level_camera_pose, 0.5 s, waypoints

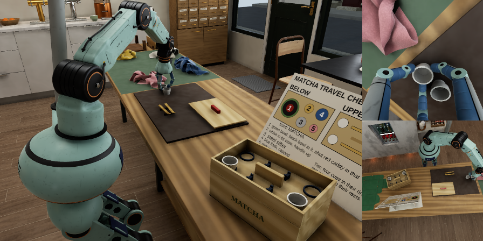R -115 548 1450, -10 99 12, 64 15 -76, 38, tips 0 -26 146, 23 14 146, -25 14 146. Base. Camera 583, -1 47 88, 100 2 0
R471637613490599512564515424038t500500500i500500500m500500500 B500500500

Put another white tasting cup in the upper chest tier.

R471628613490599512564515424023t500518493i478487489m522487489
